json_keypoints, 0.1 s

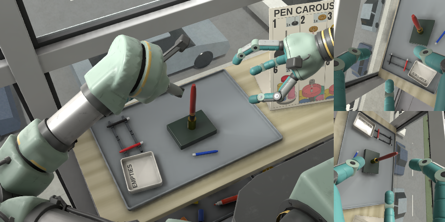R 430 -72 249, 46 66 -60, 89 -31 33, 80, tips 0 -53 147, 39 22 147, -39 22 147. L 491 136 274, 55 -30 -78, -69 -69 -22, 78, tips 0 53 147, 38 -22 147, -38 -22 147. Base. Camera -8 326 832, 57 -26 -78, -44 -90 -2
{"right": {"points": [374.9, -150.9, 321.0, 385.6, -56.1, 232.8, 474.1, -87.4, 266.1], "thumb": [0.0, -53.5, 146.7], "index": [39.1, 22.3, 146.9], "middle": [-39.1, 22.3, 146.9]}, "left": {"points": [424.8, 172.3, 367.0, 457.6, 102.1, 263.1, 524.8, 170.1, 284.5], "thumb": [0.0, 53.1, 147.0], "index": [38.2, -21.8, 146.9], "middle": [-38.2, -21.8, 146.9]}, "base": [0.0, 0.0, 0.000]}

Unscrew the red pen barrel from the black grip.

{"right": {"points": [386.7, -148.0, 268.7, 408.2, -54.6, 185.8, 477.5, -71.7, 224.1], "thumb": [0.0, -45.4, 146.7], "index": [28.1, 16.3, 146.9], "middle": [-28.1, 16.3, 146.9]}, "left": {"points": [444.5, 128.6, 368.1, 463.4, 80.4, 252.9, 527.9, 120.5, 273.6], "thumb": [0.0, 45.1, 147.0], "index": [27.2, -15.8, 146.9], "middle": [-27.2, -15.8, 146.9]}, "base": [-0.1, 0.0, 0.000]}
